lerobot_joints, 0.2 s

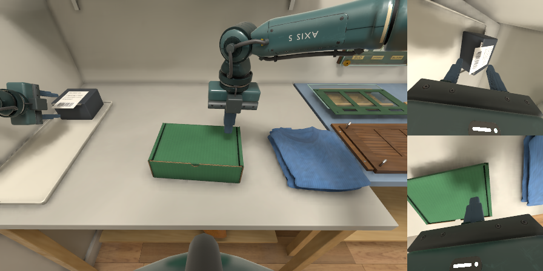R joints 117 18 -118 87 -62 73 61, 490 -64 122, 1 2 -100, -3 -100 -2, 0. L joints 97 72 -108 83 -106 25 114, 625 486 102, 82 0 -58, 58 1 82, 55. Torso joints 280. Base. Head 0 42. Camera 113 0 435, 74 0 -67, 0 -100 0
{"right_j1.pos": 116.9, "right_j2.pos": 17.8, "right_j3.pos": -117.9, "right_j4.pos": 86.8, "right_j5.pos": -62.3, "right_j6.pos": 73.3, "right_j7.pos": 60.6, "right_grip.pos": 0, "left_j1.pos": 96.6, "left_j2.pos": 72.3, "left_j3.pos": -108.4, "left_j4.pos": 83.2, "left_j5.pos": -106.3, "left_j6.pos": 25.3, "left_j7.pos": 114.2, "left_grip.pos": 50, "t1.pos": 280.0, "forward.pos": 0.0, "left.pos": 0.0, "turn_left.pos": 0.0, "pan.pos": 0.1, "tilt.pos": 42.1}

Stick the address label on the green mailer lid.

{"right_j1.pos": 116.9, "right_j2.pos": 17.8, "right_j3.pos": -118.0, "right_j4.pos": 86.8, "right_j5.pos": -62.3, "right_j6.pos": 73.3, "right_j7.pos": 60.6, "right_grip.pos": 0, "left_j1.pos": 96.7, "left_j2.pos": 72.3, "left_j3.pos": -108.4, "left_j4.pos": 83.4, "left_j5.pos": -106.5, "left_j6.pos": 25.4, "left_j7.pos": 114.4, "left_grip.pos": 50, "t1.pos": 280.0, "forward.pos": -0.1, "left.pos": -0.1, "turn_left.pos": 0.0, "pan.pos": 0.1, "tilt.pos": 42.0}
